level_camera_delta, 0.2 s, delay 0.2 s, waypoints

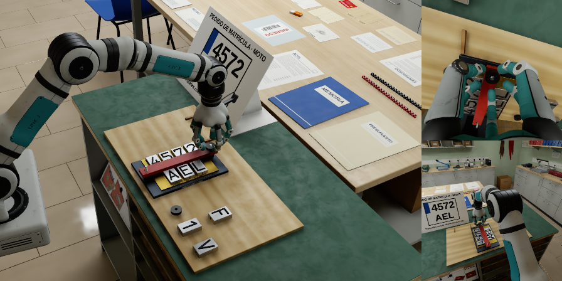R 13 1063 1345, 0 100 0, -19 0 -98, 47, tips 0 -32 146, 30 -10 147, 19 25 147, -19 26 146, -29 -10 147. Base. Camera 1990, 1 62 79, 100 -1 0

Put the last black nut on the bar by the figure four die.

R484480461508460473504t500498500i503500500m501502500r499502500l497499500 B501500500
